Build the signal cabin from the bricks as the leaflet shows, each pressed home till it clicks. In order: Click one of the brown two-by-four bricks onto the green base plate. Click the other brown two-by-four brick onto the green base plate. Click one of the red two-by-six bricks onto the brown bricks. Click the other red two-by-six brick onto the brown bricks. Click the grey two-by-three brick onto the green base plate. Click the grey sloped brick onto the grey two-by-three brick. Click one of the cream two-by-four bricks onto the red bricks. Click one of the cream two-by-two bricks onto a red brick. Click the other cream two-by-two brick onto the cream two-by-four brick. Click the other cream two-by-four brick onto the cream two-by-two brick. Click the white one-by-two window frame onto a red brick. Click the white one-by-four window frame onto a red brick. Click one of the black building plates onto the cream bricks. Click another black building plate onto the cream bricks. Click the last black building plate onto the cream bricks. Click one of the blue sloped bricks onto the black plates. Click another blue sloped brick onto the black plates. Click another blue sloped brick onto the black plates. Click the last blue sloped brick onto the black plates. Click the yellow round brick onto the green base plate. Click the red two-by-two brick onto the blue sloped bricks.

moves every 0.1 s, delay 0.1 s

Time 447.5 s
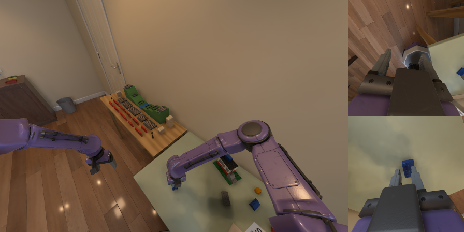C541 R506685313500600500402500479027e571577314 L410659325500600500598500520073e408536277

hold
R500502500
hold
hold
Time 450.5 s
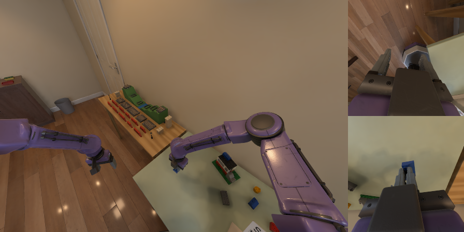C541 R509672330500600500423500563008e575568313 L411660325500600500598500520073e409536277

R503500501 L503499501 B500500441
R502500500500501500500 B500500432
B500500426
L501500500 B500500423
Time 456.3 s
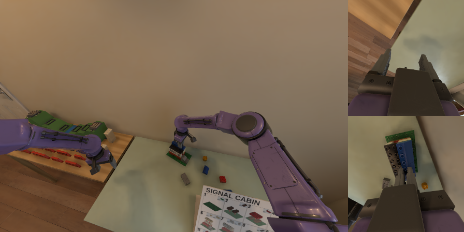C541 R513665366498600498555503583009e564568315 L410659326500600500598500520073e408536278

R501506500501500499500e502500500
R501503500501500498500e501499500
R501501500502500498500
hold
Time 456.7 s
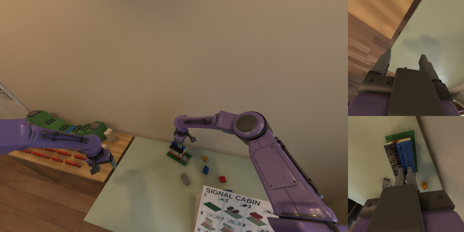C541 R513665365499600499555502583009e564567314 L410659326500600500598500520073e408536277

hold
hold
R500501500
hold
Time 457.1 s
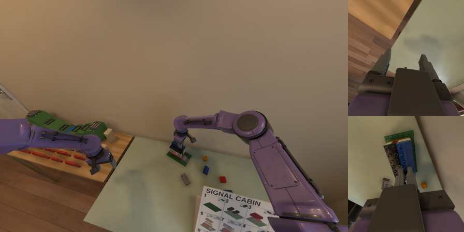C541 R513665365500600500555500583009e564567313 L410659325500600500598500520073e408536277

hold
R500501500500500500540
R500501500500500500540
R500501500500500500532
hold
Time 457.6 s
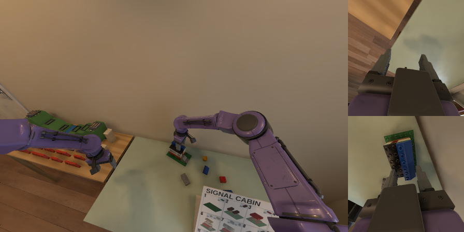C541 R513665364500600500555500583049e564567313 L410659325500600500598500520073e408536277

hold
hold
R503495497500498500500
R507488494500495500500
R518483485500487500500
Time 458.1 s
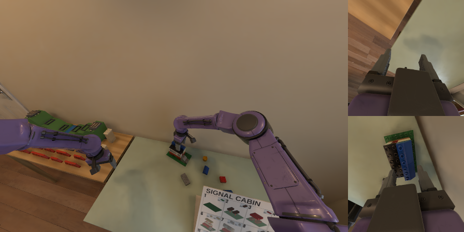C541 R513665364500600500555500583055e564567313 L410659325500600500598500520073e408536277

R531482473500477500500
R543486461499467500500e556476486
R551490454499460500500e563481482
R553495452499455500500e566488478
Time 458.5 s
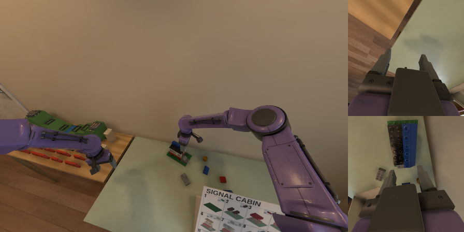C541 R521660358500600501538499593055e575559311 L410660325500600500598500520073e408536277

R553498453499453500500e565494474
R551502454499452500500e562501472
R550505456499452500500e559506469
R549510457499452500500e556511467
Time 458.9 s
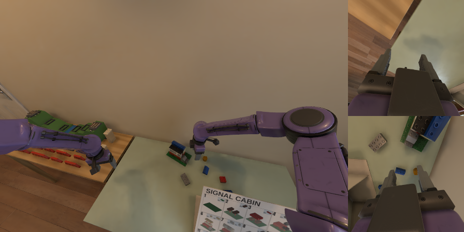C541 R538659344500600500490500599055e595556304 L410659325500600500598500520073e408536277

R548517459499453499500e551517467
R546523460500453499500
R544529460500453499500
R543532459500453500500
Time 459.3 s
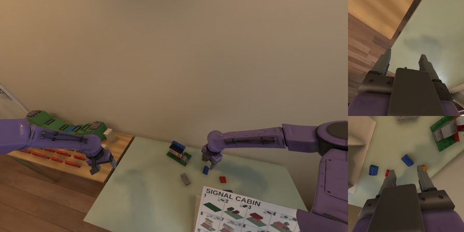C541 R553663331500600500442500582055e611561293 L410659325500600500598500520073e408536277

R543533457499453500500
R543533455499454500500e538529452
R543532454500456500500
R539529457500462500500
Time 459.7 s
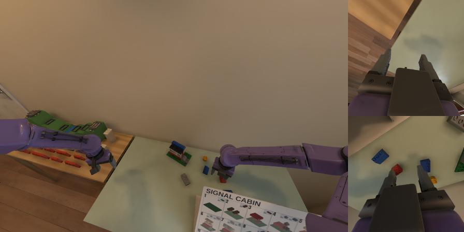C541 R567673318500600500410500544055e624568281 L410659325500600500598500520073e408536277

R532524463500470499500
R522517473500479499500
hold
hold
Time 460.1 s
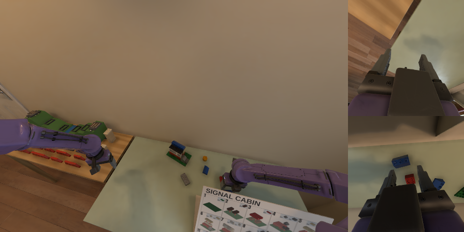C541 R578681306500600500400500509055e632577266 L410659325500600500598500520073e408536277

R502501498
hold
hold
hold
R501510500500499500500
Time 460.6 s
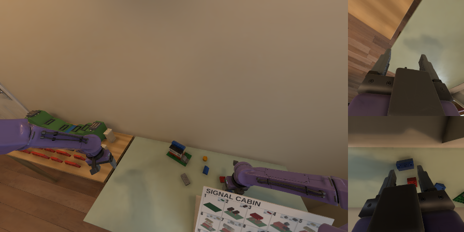C541 R579682304500600500400500504055e633578263 L410659325500600500598500520073e408536277

R501519500
R502524500
R501523500
R500515500500499501500
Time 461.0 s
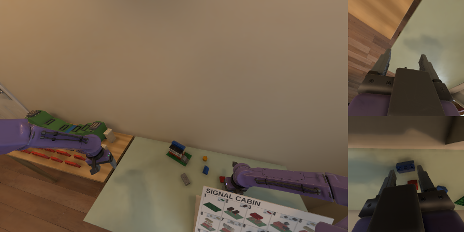C541 R580686305501600500400501503055e632577267 L410659325500600500598500520073e408536277

hold
hold
hold
hold
